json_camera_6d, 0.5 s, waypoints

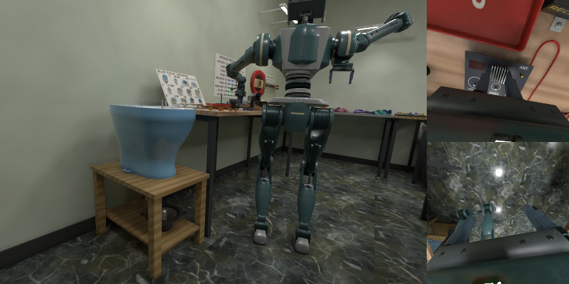R 855 -405 1448, -5 98 18, 96 10 -26, 110. L 231 -325 1868, -5 98 17, 60 -11 79, 30. Base. Camera 846, 5 -98 -18
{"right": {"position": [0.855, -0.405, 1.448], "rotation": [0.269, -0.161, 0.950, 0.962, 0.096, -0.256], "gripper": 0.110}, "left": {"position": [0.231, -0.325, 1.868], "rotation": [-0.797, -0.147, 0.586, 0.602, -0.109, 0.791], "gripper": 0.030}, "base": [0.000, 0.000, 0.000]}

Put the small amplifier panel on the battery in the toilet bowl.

{"right": {"position": [0.855, -0.405, 1.447], "rotation": [0.269, -0.161, 0.950, 0.962, 0.096, -0.256], "gripper": 0.110}, "left": {"position": [0.213, -0.423, 1.842], "rotation": [-0.692, -0.163, 0.704, 0.720, -0.084, 0.689], "gripper": 0.014}, "base": [0.000, 0.000, 0.000]}
